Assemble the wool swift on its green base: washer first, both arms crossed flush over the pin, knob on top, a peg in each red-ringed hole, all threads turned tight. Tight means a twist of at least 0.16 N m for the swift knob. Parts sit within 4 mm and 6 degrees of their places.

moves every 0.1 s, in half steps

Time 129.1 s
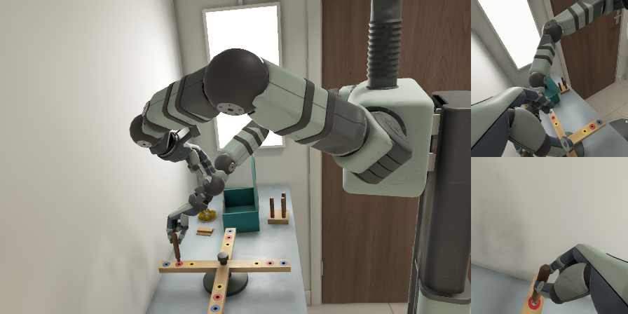C520 R445643477482583447405499530004t513527604i513550605m506538552r492536547e529567528 L478581448547588496491500400053t512493605i520428606m506428605r491466555e502517376

R503510501
R503510501
R504510500
R503508501
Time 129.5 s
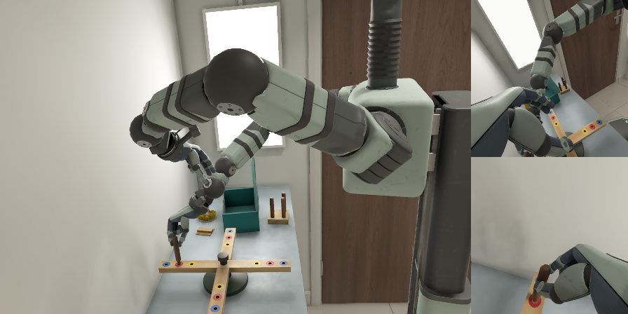C520 R445645477482583447405499530004t513527604i513550605m506538552r492536547e529568527 L478581448547588496491500400053t512493605i520428606m506428605r491466555e502517376

R503508501
R503508501
R504508500
R504508500
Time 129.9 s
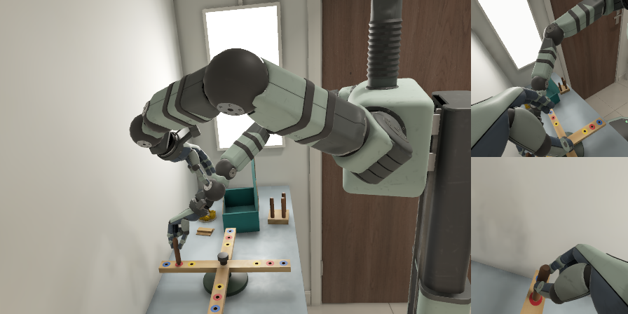C520 R445647477482583447405499530004t513527604i513550605m506538552r492536547e529570527 L478581448547588496491500400053t512493605i520428606m506428605r491466555e502517376

R503510501
hold
R503502501
hold
hold
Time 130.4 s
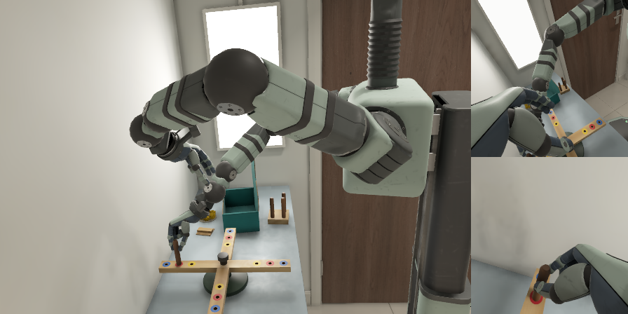C520 R445649477482583447405499530004t513527604i513550605m506538552r492536547e529571526 L478581448547588496491500400053t512493605i520428606m506428605r491466555e502517376

Rt500511497r500501500
Rt500505499i501495499
Rt501500500i500501500r500499500
Rt501500500r500499500
